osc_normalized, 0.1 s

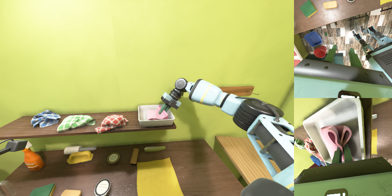R 568 -321 327, 17 51 -84, -26 -80 -54, 9. L 316 238 317, -1 0 -100, -70 -71 0, 41. Base. Head -22 22. Camera 103 -35 646, 86 -35 -38, -37 -93 0

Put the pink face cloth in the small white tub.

[0.000, 0.000, 0.000, -0.010, 0.002, 0.000, 0.60, 0.000, 0.000, 0.000, 0.000, 0.000, 0.000, 0.26, 0.000, 0.000, 0.000, 0.000, 0.000]
